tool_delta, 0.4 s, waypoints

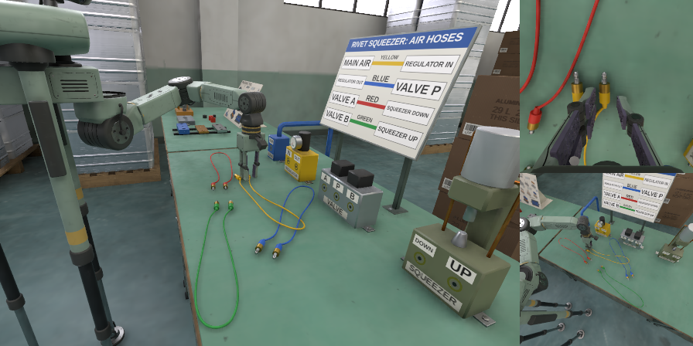R -20 361 871, 0 100 0, 84 0 54, 30. Base. Camera 382, 2 38 92, 100 -4 0

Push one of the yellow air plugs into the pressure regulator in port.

R500500500500500500470
